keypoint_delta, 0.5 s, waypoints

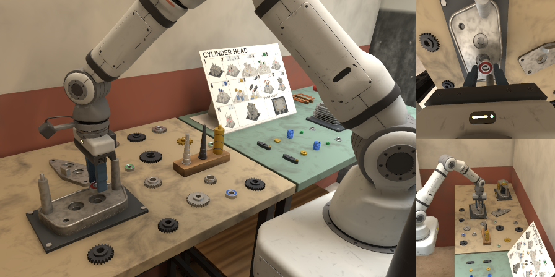R -224 427 658, 1 100 0, -63 1 78, 36. Base. Camera 496, 2 42 91, 100 -6 0

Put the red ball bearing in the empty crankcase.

R500507498494499507505499493 B500500500
